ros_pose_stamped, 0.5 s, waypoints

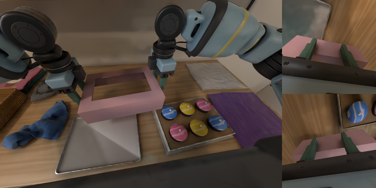R 485 -122 133, -1 0 -100, -100 -9 1, 61. L 456 176 132, -2 -1 -100, 100 8 -2, 62. Base. Head -8 50. Camera 204 -11 405, 64 -9 -77, -14 -99 0
right_pose: {position: {x: 0.4846, y: -0.1219, z: 0.1328}, orientation: {x: 0.737, y: -0.675, z: -0.003, w: 0.002}}
right_gripper: {position: 0.0611}
left_pose: {position: {x: 0.4565, y: 0.1756, z: 0.1322}, orientation: {x: -0.677, y: -0.736, z: 0.008, w: 0.003}}
left_gripper: {position: 0.0621}
base: {forward: 0.0000, left: 0.0000, turn_left: 0.000}
head: {pan: -0.140, tilt: 0.873}

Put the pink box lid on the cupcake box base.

right_pose: {position: {x: 0.4839, y: -0.1188, z: 0.1371}, orientation: {x: 0.737, y: -0.676, z: -0.002, w: -0.005}}
right_gripper: {position: 0.0610}
left_pose: {position: {x: 0.4560, y: 0.1724, z: 0.1366}, orientation: {x: -0.681, y: -0.733, z: 0.005, w: -0.001}}
left_gripper: {position: 0.0620}
base: {forward: 0.0000, left: 0.0001, turn_left: 0.000}
head: {pan: -0.142, tilt: 0.873}
